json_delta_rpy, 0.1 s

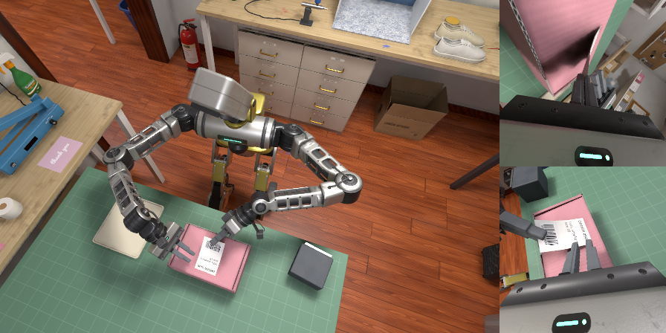R 558 -36 979, 22 71 -67, 96 -28 2, 13. L 492 33 976, 62 -61 -49, 58 -7 81, 0. Base. Camera 684 198 1917, -46 -10 -88, -22 98 0

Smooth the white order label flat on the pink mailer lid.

{"right": {"position": {"x": -0.8, "y": 13.9, "z": -5.3}, "rotation": {"roll": 0.1, "pitch": 0.3, "yaw": 0.0}}, "left": {"position": {"x": -1.6, "y": 0.6, "z": -5.8}, "rotation": {"roll": 0.0, "pitch": 0.5, "yaw": 0.2}, "grip": 0.01}}
